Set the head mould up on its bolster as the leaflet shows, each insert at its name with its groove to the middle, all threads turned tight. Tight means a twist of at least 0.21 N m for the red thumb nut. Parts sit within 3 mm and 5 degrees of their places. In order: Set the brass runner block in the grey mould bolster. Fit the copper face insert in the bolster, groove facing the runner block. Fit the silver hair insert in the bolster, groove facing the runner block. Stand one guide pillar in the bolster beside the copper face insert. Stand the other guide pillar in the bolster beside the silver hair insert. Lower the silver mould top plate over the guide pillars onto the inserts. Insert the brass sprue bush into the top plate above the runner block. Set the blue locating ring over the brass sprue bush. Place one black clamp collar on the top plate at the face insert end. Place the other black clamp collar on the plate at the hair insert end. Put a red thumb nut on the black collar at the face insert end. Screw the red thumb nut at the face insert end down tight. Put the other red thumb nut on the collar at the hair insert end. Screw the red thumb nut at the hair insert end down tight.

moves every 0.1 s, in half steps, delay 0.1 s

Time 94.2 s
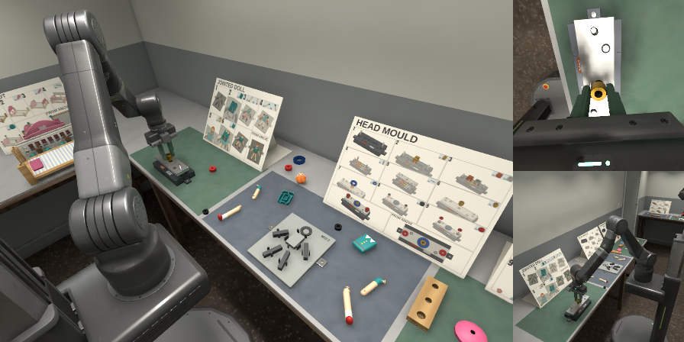C537 R394654483499600500572501569025e395525422

R498506499
R501508498
R501508498
R501508498
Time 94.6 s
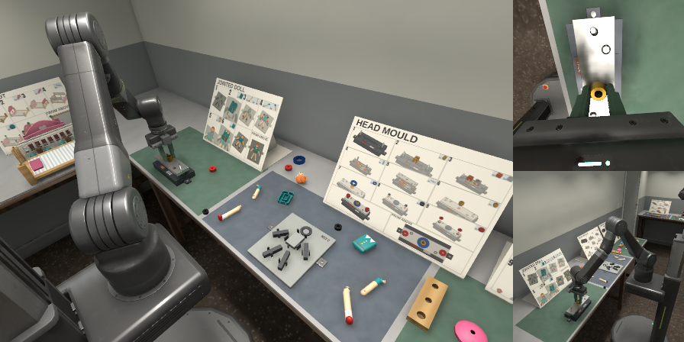C537 R394656484499600500572500569025e394526423

R499506497
R499504497
hold
hold
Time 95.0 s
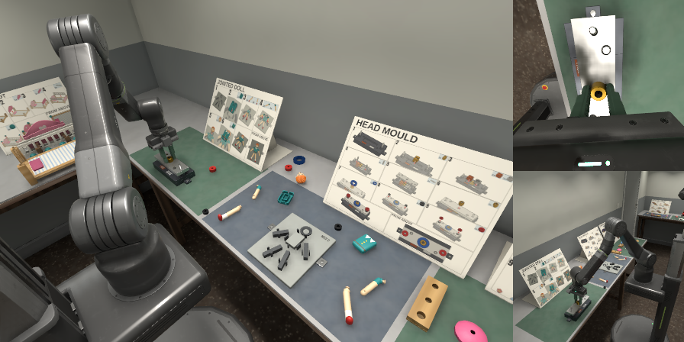C537 R394657484499600500572500569025e394527424

R501498498
hold
hold
hold
R501498498500500500512
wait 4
